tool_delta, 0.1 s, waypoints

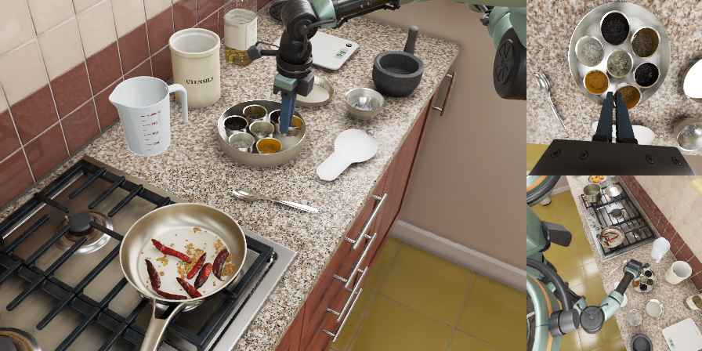R 67 705 908, -4 100 3, 48 -1 88, 4. Camera 772, 2 68 73, 100 -3 0

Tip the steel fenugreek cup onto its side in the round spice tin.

R517505489526507572499
